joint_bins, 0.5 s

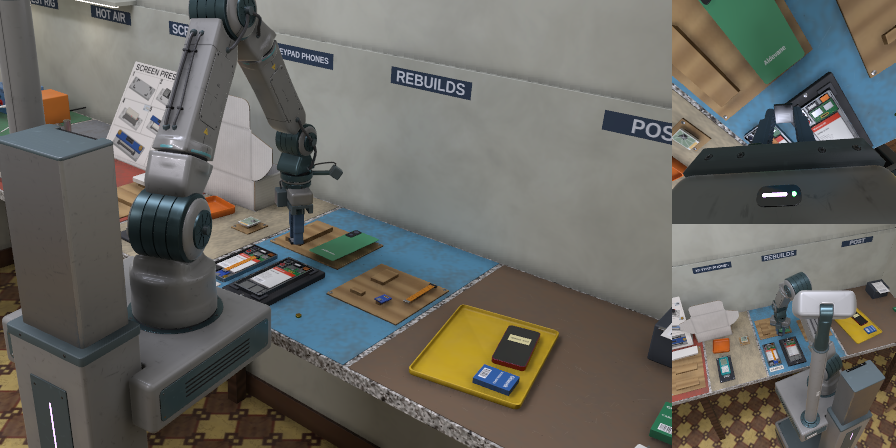R joints -16 29 -12 121 10 31 38, 483 40 69, 1 -1 -100, -66 -75 0, 26. Torso joints 506. Base. Camera -773 -832 771, 78 48 -40, 54 -84 3

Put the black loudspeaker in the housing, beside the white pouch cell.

142 107 155 186 107 90 57 52 128 128 128 128
